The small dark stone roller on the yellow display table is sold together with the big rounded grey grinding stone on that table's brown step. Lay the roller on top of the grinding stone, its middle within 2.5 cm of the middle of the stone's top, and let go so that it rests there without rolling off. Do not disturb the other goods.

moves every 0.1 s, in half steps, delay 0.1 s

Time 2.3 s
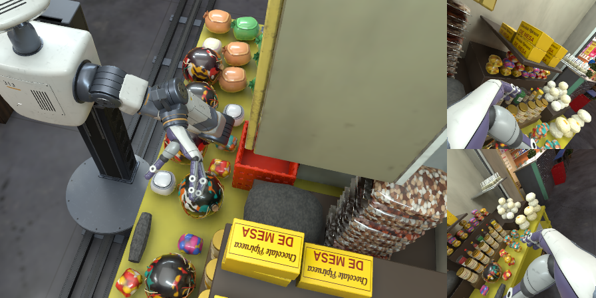C560 R330711354589545500496509400096t515488623i521606624m504606625r487607622l472604602e250757407 L475720351460538416411504544096t515512623i521394624m504394625r487393622l472396602e501777427

hold
B497500500
B488500500
B475500500
B462500500
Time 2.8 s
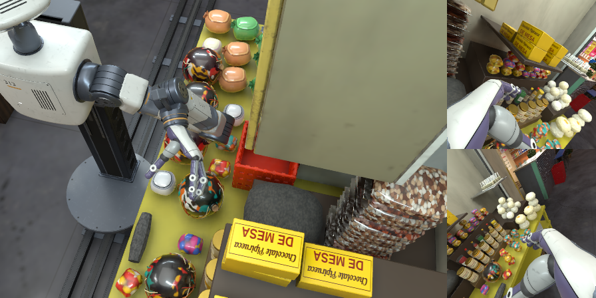C560 R330712355589545500496509401096t515488623i521606624m504606625r487607622l472604602e251757408 L476720352460538416411504544096t515512623i521394624m504394625r487393622l472396602e502777428

B451501500
B443501500
B438500500
B434500500
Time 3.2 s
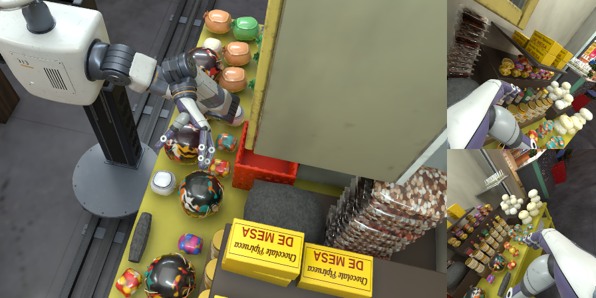C560 R335711377589545500496509400096t515488623i521606624m504606625r487607622l472604602e255757427 L481720375460537416410504544096t515512623i521394624m504394625r487393622l472396602e506777447

B433501500
B435501500
B440501500
B447501500
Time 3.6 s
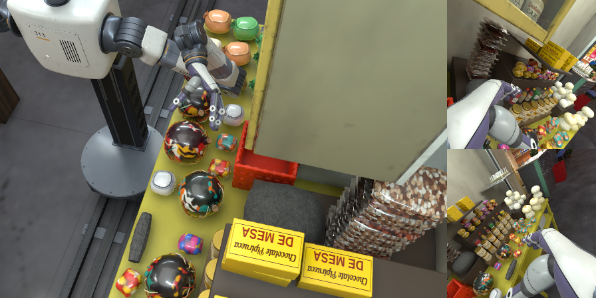C560 R341711405589545500496508400096t515488623i521606624m504606625r487607622l472604602e261757454 L487719402460537416411504544096t515512623i521394624m504394625r487393622l472396602e512777474

B456500500
B467500500
B479500500
B491500500
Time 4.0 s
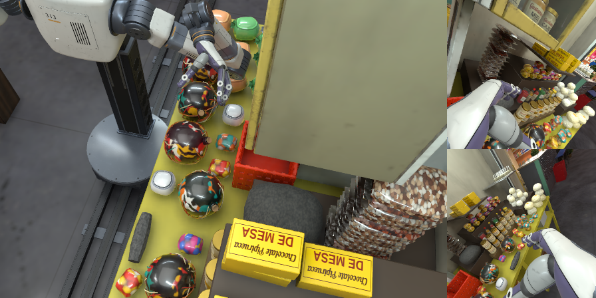C560 R345711422589545500496508400096t515488623i521606624m504606625r487607622l472604602e265757473 L490719419460537416411504544096t515512623i521394624m504394625r487393622l472396602e516777493

hold
hold
hold
hold
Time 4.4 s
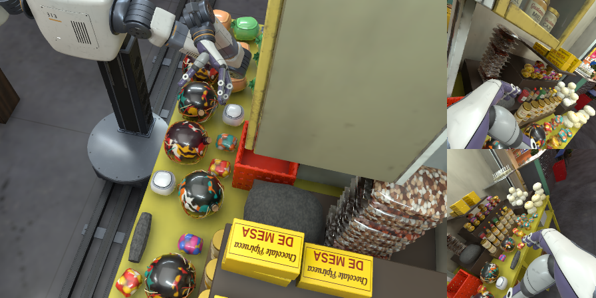C560 R345711421589545500496509400096t515488623i521606624m504606625r487607622l472604602e266757475 L490720419460538416411504544096t515512623i521394624m504394625r487393622l472396602e517777495

hold
hold
hold
hold
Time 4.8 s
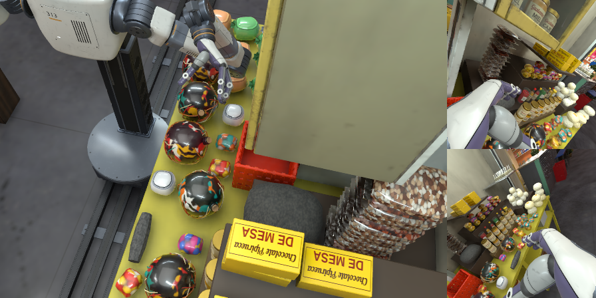C560 R345711422589545500496509400096t515488623i521606624m504606625r487607622l472604602e266757475 L491719420460537416410504544096t515512623i521394624m504394625r487393622l472396602e517777495

hold
hold
hold
R500490500e500490500 L500490500e500490500
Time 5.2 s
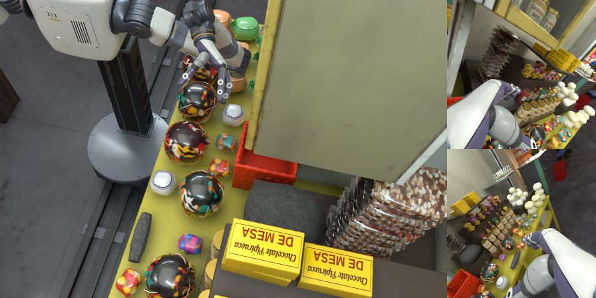C560 R345711422589545500496509400096t515488623i521606624m504606625r487607622l472604602e266757475 L490719420460538416411504544096t515512623i521394624m504394625r487393622l472396602e517777495

R500476498e500476500 L500476498e500476500
R500458500e500458498 L500458500e502458498
R500446502e502450496 L500446502e504446496
R500444502e502446496 L500444502e504444496
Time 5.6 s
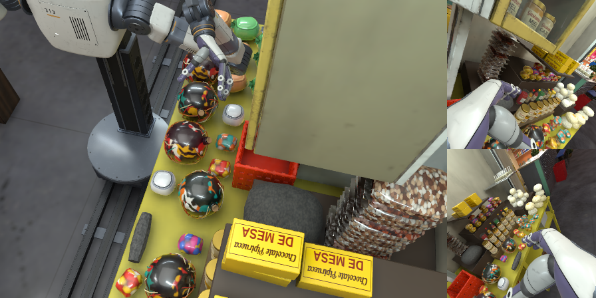C560 R345705422589545500496509400096t515488623i521606624m504606625r487607622l472604602e266753475 L490714419460538416411504544096t515512623i521394624m504394625r487393622l472396602e517772495

R500450500e500450498 L500450500e502450498
R500458498e500456502 L500458498e500458500
R500458498e500458500 L500458500e500458500
R500462500e500462502 L500462500e498462502
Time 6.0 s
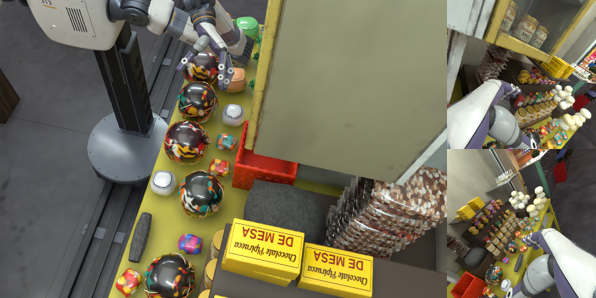C560 R345695422589545500496509400096t515488623i521606624m504606625r487607622l472604602e266743475 L490704420460538416411504544096t515512623i521394624m504394625r487393622l472396602e517762495

R500474500e498472506 L500476500e494476506
hold
R500500500 L500500500
R500502500
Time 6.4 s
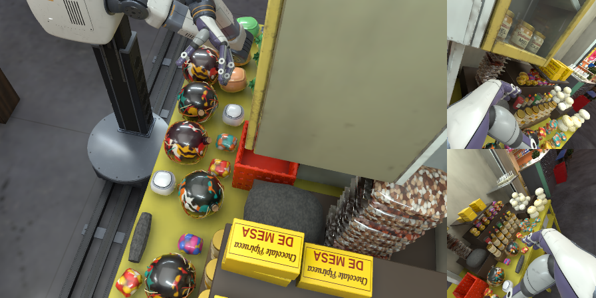C560 R345691422589545500496509400096t515488623i521606624m504606625r487607622l472604602e266737475 L490700420460538416411504544096t515512623i521394624m504394625r487393622l472396602e517757495

hold
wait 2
L500500500
L502504496502500502500
L503510488502498504500
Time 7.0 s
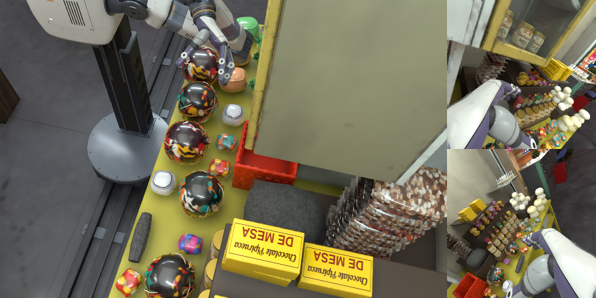C560 R345691422589545500496509400096t515488623i521606624m504606625r487607622l472604602e265737475 L491700420460538416411504544096t515512623i521394624m504394625r487393622l472396602e517757495

L507516482504498508500e496506494
L508522475507496510500e495510490
L510528469507496512500e491510487
L510536463509494513500e491512489
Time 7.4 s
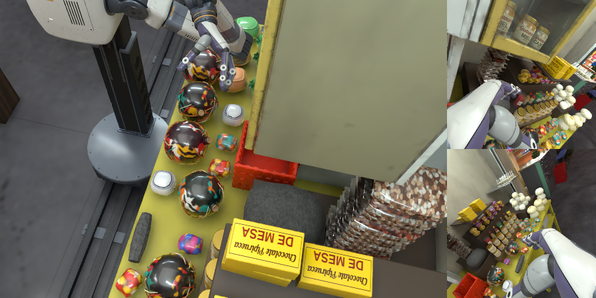C560 R345691422589545500496509400096t515488623i521606624m504606625r487607622l472604602e265737475 L492703416460538417410499543096t515512623i521394624m504394625r487393622l472396602e516758495

L509544457511494515500e491514487
L509552451513492515500e489514485
L507560447513492515500e487516483
L504566444515490517500e487518481
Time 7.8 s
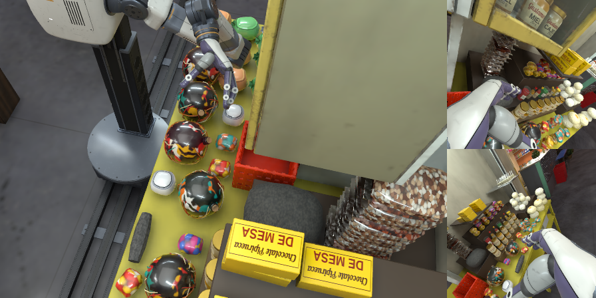C560 R345691422589545500496509400096t515488623i521606624m504606625r487607622l472604602e265737475 L494711408459540418409487539096t515512623i521394624m504394625r487393622l472396602e514761492

L500576440517490517500e485520479
L496584438519490517500e483520477
L488592437519490515500e480520475
L482598437521488513500e480520473
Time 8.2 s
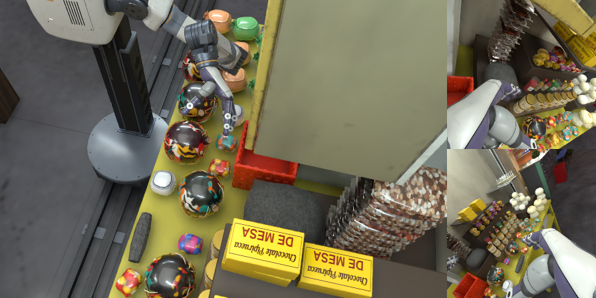C560 R345691422589545500496509400096t515488623i521606624m504606625r487607622l472604602e265737475 L494726396459544420409472531096t515512623i521394624m504394625r487393622l472396602e511765488

L474604440521488509500e478520471
L468608442522488507500e476520469
L460612444522490505500e474520468
L455612449522490501500
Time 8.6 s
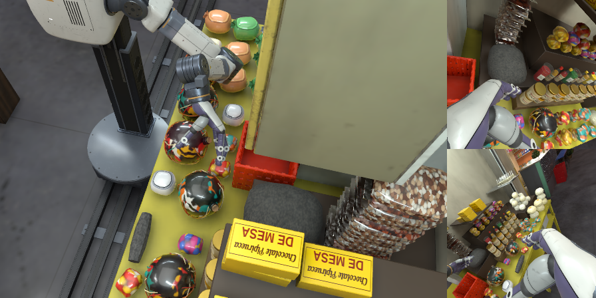C560 R345691422589545500496509400096t515488623i521606624m504606625r487607622l472604602e266737475 L489747384462553424409462519096t515512623i521394624m504394625r487393622l472396602e507769482

L447614453520492497500
L441612460518492493500e470516466
L438610466517494491500e472514466
L438604472515496487500e472510466
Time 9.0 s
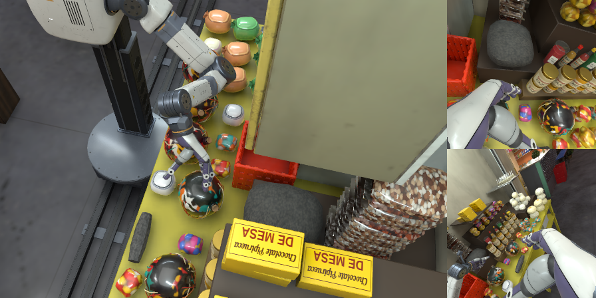C560 R345691422589545500496509400096t515488623i521606624m504606625r487607622l472604602e265737475 L480770375467564430408462508096t515512623i521394624m504394625r487393622l472396602e501773475

L438600476513496485500e470510466
L437594482509498481500e470508466
L437588486507500480500e470508468
L439578490505502480500e472506468
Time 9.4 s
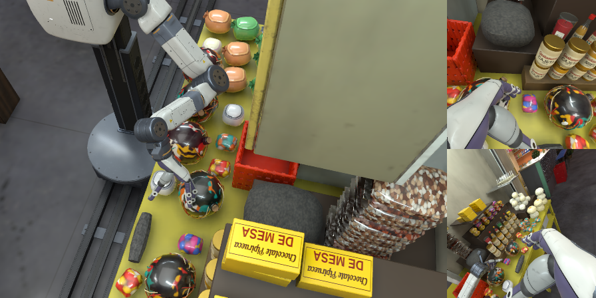C560 R345691422589545500496509400096t515488623i521606624m504606625r487607622l472604602e265737475 L467791370476573436404471502096t515512623i521394624m504394625r487393622l472396602e495774468

L443570492503504478500e472504470
L448564495500506476500e474502472
L450558497498506476500e474500472
L456550497497506478500e476498473
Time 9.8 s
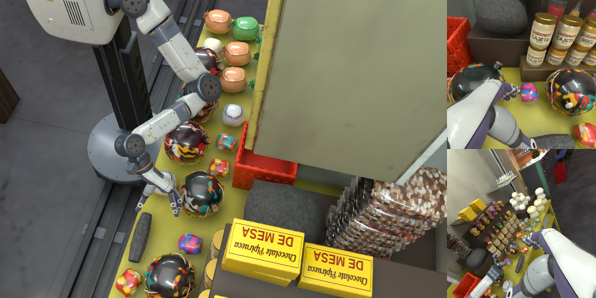C560 R345691422589545500496509400096t515488623i521606624m504606625r487607622l472604602e265737475 L455807368488577438401488504096t515512623i521394624m504394625r487393622l472396602e488775461

L460542499495508480500e479498477
L464536498495508480500e481498479
L470530498493508482500e483498481
L472526500493508482500e483498483
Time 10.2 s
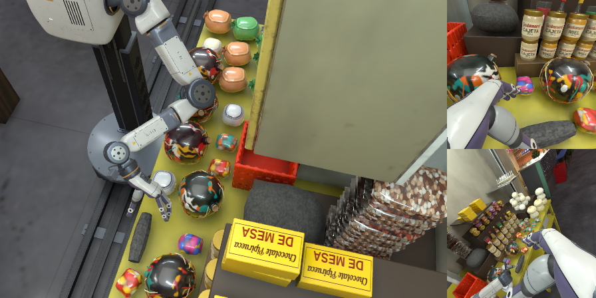C560 R345691422589545500496509400096t515488623i521606624m504606625r487607622l472604602e265737475 L448814367495576436400501509096t515512623i521394624m504394625r487393622l472396602e485775457

L478520499493508484500e487496485
L480516499495508486500e489496487
L486512499495506490500e491498491
L488510499496504492500e492498493
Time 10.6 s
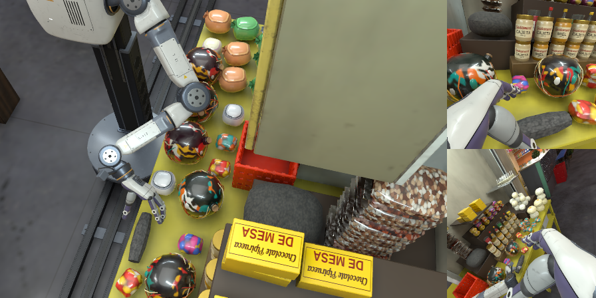C560 R345691422589545500496509400096t515488623i521606624m504606625r487607622l472604602e265737475 L444819367500574432402513514096t515512623i521394624m504394625r487393622l472396602e482775454

L492506499498504494500e494498494
L494504500e498500496
Le500500498
hold
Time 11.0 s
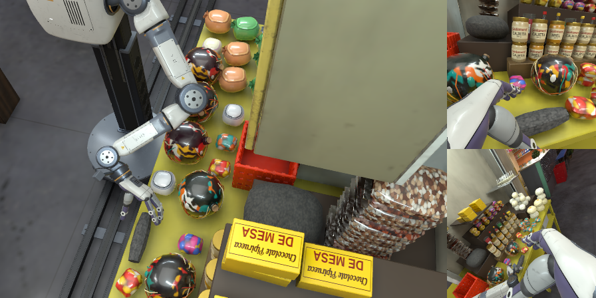C560 R345691422589545500496509400096t515488623i521606624m504606625r487607622l472604602e265737475 L442820367501572431403517516096t515512623i521394624m504394625r487393622l472396602e481774453

hold
L499510488498500500500t500496501i500505501m500505500r500505500l500503502
L498520476
L498532464t500496501i500507501m500505500r500505500l500503502
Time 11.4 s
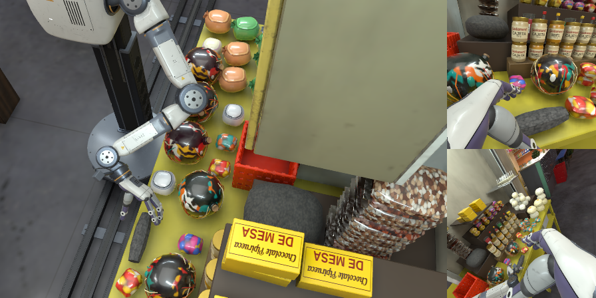C560 R345691422589545500496509400096t515488623i521606624m504606625r487607622l472604602e265737475 L442821366501572431403517516096t515511623i521396625m504395625r487394622l472396603e480775452

L499536460500498500500t500493500i500505500m500505500r500505500l500504502
L499536460t500494500i500505500m500505500r500505500
L498530466t500495500i500504500m500505500r500505500l500503501
L498524474t500495500i500505500m500505500r500505500
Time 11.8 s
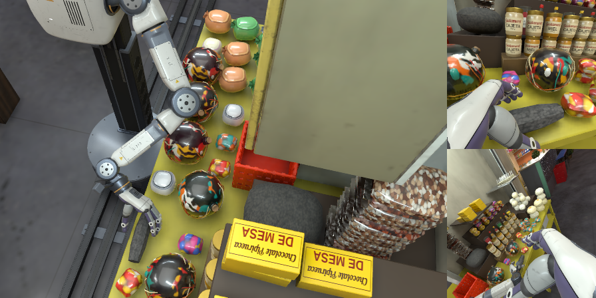C560 R345691422589545500496509400096t515488623i521606624m504606625r487607622l472604602e265737475 L442827359502572430403518516085t515503624i521404625m504402625r488402622l472401605e474777450

L501518484t500494500i500505500m500505500r500505500
L501510492i500504500m500505500r500505500l501509504
L502504496t500495500i500505500m500505500r500505500l501515504
Lt500495500i500505500m500505500r500505500l501512503
